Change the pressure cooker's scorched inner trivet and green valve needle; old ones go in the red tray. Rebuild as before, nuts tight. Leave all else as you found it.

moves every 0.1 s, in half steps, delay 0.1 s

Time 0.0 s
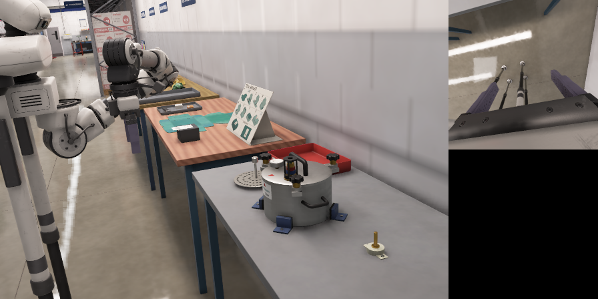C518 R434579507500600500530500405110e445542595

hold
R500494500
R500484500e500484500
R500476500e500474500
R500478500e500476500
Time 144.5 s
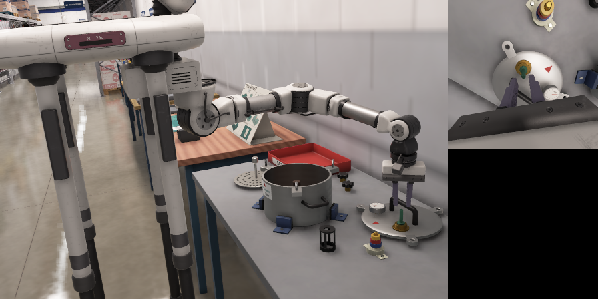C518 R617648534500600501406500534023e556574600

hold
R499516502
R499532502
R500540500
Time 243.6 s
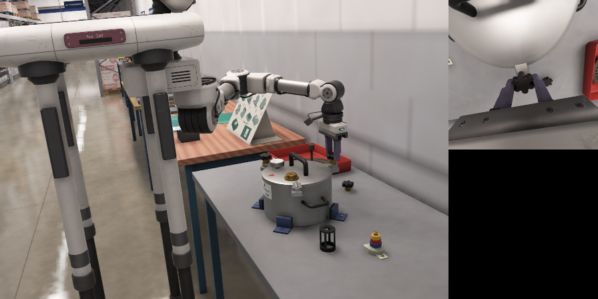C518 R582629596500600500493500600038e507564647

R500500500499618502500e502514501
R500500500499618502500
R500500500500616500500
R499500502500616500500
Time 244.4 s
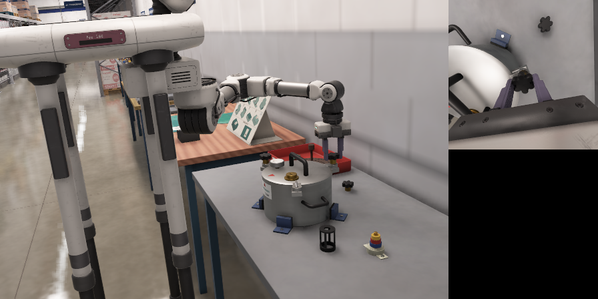C518 R582629596500600500599500489038e507568648

R501500502500618500500
R501500502500618500500
R501500502502616501500
R502500501500616500500
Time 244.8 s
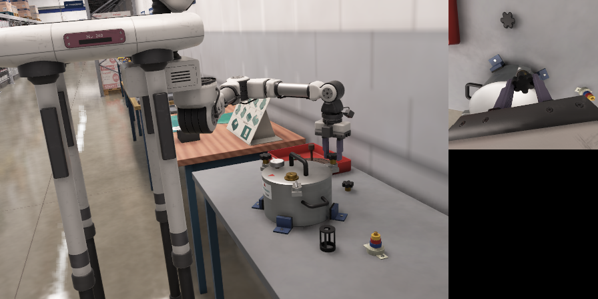C518 R582629596500600500564500423038e507570648

R502500501500618500500
R502500501500610500512
R502500501500570500500
hold
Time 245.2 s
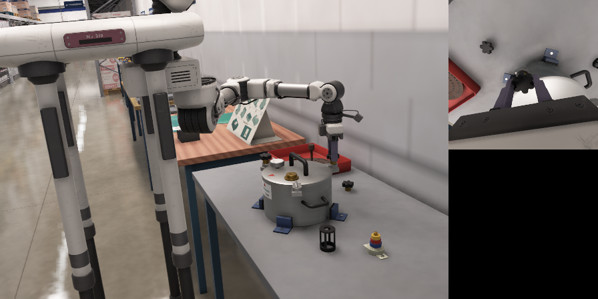C518 R582629596500600500489500401038e507570648

hold
R500500500500492500500
R500500500500452500500
R500500500500408500500e500500500
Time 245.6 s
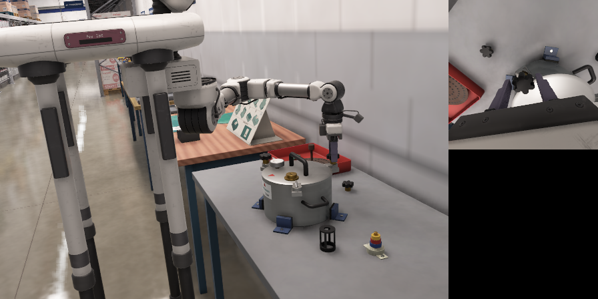C518 R582629597500600500499500400050e507570648

R500500500500386500500
R498500499500382500500
R498500499500384500500
R500500500500384500500e502498499
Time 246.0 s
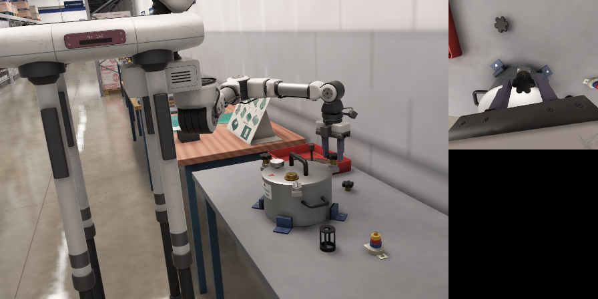C518 R582629596500600500567500426050e507570648

R500500500500382500500
R500500500500382500500
R500500500500382500500
R500500500500382500500
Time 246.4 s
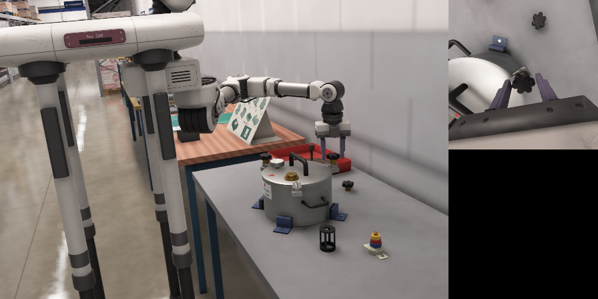C518 R582629596500600500599500515050e507568648

R500500500500384500500
R500500500500384500500e500496500
R500500500500382500500
R500500500500382500500
